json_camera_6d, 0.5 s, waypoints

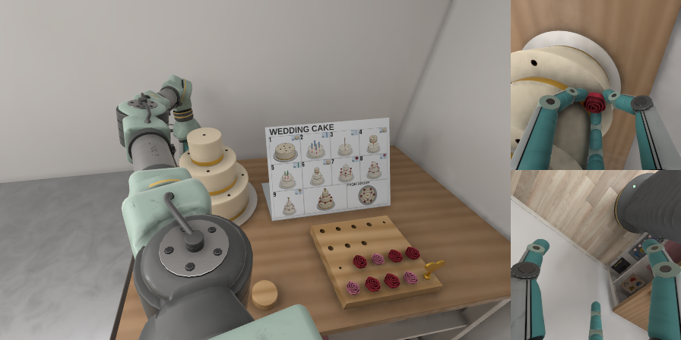R 461 380 -82, 0 80 60, -34 -57 75, 142, tips 0 -82 147, 71 41 147, -71 41 147. L -216 -39 856, 7 84 54, -63 -38 68, 27, tips 0 20 147, 19 -11 147, -19 -11 146. Base. Head 70 37. Camera 612, 0 -80 -60
{"right": {"position": [0.461, 0.380, -0.082], "rotation": [-0.940, 0.206, -0.270, -0.340, -0.567, 0.750], "gripper": 0.142, "thumb": [0.000, -0.082, 0.147], "index": [0.071, 0.041, 0.147], "middle": [-0.071, 0.041, 0.147]}, "left": {"position": [-0.216, -0.039, 0.856], "rotation": [-0.772, 0.387, -0.505, -0.632, -0.378, 0.677], "gripper": 0.027, "thumb": [0.000, 0.020, 0.147], "index": [0.019, -0.011, 0.147], "middle": [-0.019, -0.011, 0.146]}, "base": [0.000, 0.000, 0.000], "head": [1.223, 0.645]}

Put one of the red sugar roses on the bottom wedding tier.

{"right": {"position": [0.461, 0.380, -0.082], "rotation": [-0.940, 0.205, -0.271, -0.340, -0.567, 0.750], "gripper": 0.142, "thumb": [0.000, -0.082, 0.147], "index": [0.071, 0.041, 0.147], "middle": [-0.071, 0.041, 0.147]}, "left": {"position": [-0.223, -0.060, 0.840], "rotation": [-0.775, 0.384, -0.502, -0.628, -0.379, 0.679], "gripper": 0.050, "thumb": [0.000, 0.033, 0.147], "index": [0.029, -0.017, 0.147], "middle": [-0.029, -0.017, 0.146]}, "base": [0.000, 0.000, 0.000], "head": [1.221, 0.646]}
